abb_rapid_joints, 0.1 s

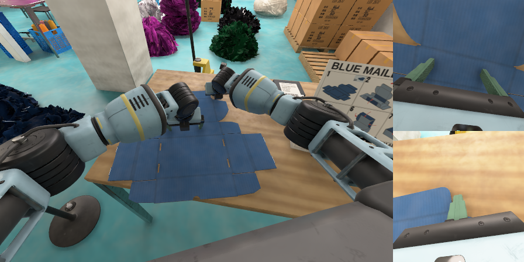R joints 101 20 -73 49 42 -53 46, 797 -246 16, 65 -9 -75, -14 -99 0, 0. L joints 107 -1 -87 67 58 -77 62, 609 -65 17, 35 -5 -93, -14 -99 0, 109. Torso joints 357. Base. Head -13 50. Camera 202 -16 474, 63 -15 -76, -23 -97 0
T_ROB_R: MoveAbsJ [101.0,20.1,-73.4,48.7,41.8,-52.9,45.7], vmax, fine, tool0;
T_ROB_R: g_MoveTo 0.0;
T_ROB_L: MoveAbsJ [106.9,-0.7,-87.0,67.1,57.9,-77.4,61.9], vmax, fine, tool0;
T_ROB_L: g_MoveTo 109.2;
Set_torso [356.6];
Set_base [0.0,0.0,0.0];
Set_head [-13.1,50.0];

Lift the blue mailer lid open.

T_ROB_R: MoveAbsJ [101.5,17.9,-73.2,45.8,42.3,-52.9,44.7], vmax, fine, tool0;
T_ROB_R: g_MoveTo 0.3;
T_ROB_L: MoveAbsJ [105.5,-1.5,-87.7,64.7,58.1,-76.1,60.9], vmax, fine, tool0;
T_ROB_L: g_MoveTo 110.0;
Set_torso [355.5];
Set_base [-0.2,0.2,0.0];
Set_head [-13.2,49.9];
